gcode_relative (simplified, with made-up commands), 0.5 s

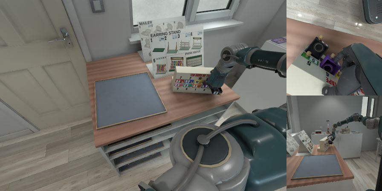R 157 -725 956, 46 -62 -63, -37 51 -77, 44, tips 15 6 125, 16 85 126, 6 44 75, -10 40 66, -21 39 60. Base. Head -50 48. Camera 100 -65 1422, 43 -51 -74, -77 -64 0

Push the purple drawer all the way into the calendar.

G91 G1 X0.1 Y-0.4 Z19.0 A8.4 B6.3 C0.1 S28.9
M100 (thumb) -1.4 -3.4 0.0
M100 (index) 0.2 -4.2 -0.6
M100 (middle) 0.0 0.0 -1.0
M100 (ring) 0.8 -0.1 -1.0
M100 (little) -0.1 0.0 -1.5
